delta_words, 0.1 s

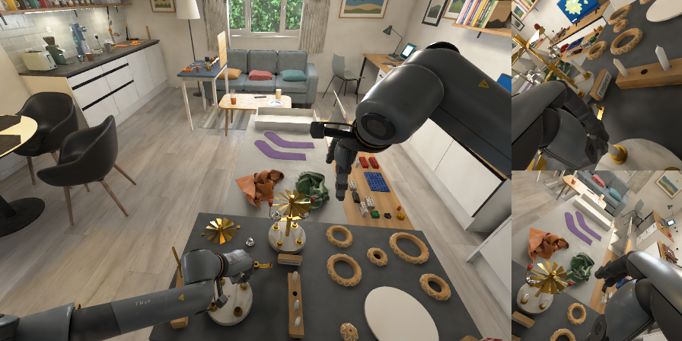R 175 306 380, 0 100 0, 17 0 98, 96, tips 17 -13 122, 29 106 123, 6 107 125, -18 107 121. L -37 704 360, 6 100 7, -77 9 -63, 0, tips 16 -38 122, 23 -46 122, 6 -57 124, -14 -43 56. Base. Camera 792, 0 61 79, 100 0 0

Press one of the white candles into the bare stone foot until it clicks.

R right 1 down 1 away 4 tipaway 0 L up 2 away 1 tipnear 1t505470485i499511494m500517492r500500500 B500500500
